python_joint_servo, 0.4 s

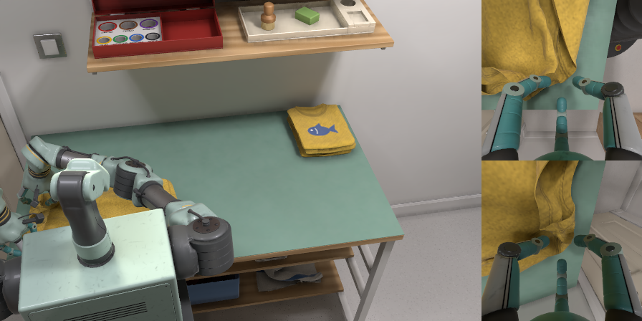R joints 72 -18 -71 50 -152 92 165, 570 223 834, 23 26 -94, 58 74 34, 45, tips 0 -31 147, 27 15 147, -26 15 147. L joints 73 62 -85 126 -125 93 -120, 378 252 825, -2 -18 -98, -90 -42 9, 40, tips 0 28 146, 24 -14 146, -24 -14 147. Torso joints 315. Base. Camera -563 -117 1993, 69 -19 -70, -25 -97 1
right.servo_j([1.252, -0.314, -1.244, 0.874, -2.647, 1.602, 2.874])
right.gripper.move(0.045)
right.move_thumb(0.000, -0.031, 0.147)
right.move_index(0.027, 0.015, 0.147)
right.move_middle(-0.026, 0.015, 0.147)
left.servo_j([1.279, 1.087, -1.490, 2.194, -2.176, 1.621, -2.093])
left.gripper.move(0.040)
left.move_thumb(0.000, 0.028, 0.146)
left.move_index(0.024, -0.014, 0.146)
left.move_middle(-0.024, -0.014, 0.147)
torso.move(0.315)
base.move(0.000, 0.000, 0.000)

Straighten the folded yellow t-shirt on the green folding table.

right.servo_j([1.312, -0.290, -1.240, 0.899, -2.582, 1.667, 2.770])
left.servo_j([1.353, 1.087, -1.477, 2.193, -2.168, 1.720, -2.055])
left.move_middle(-0.025, -0.014, 0.146)
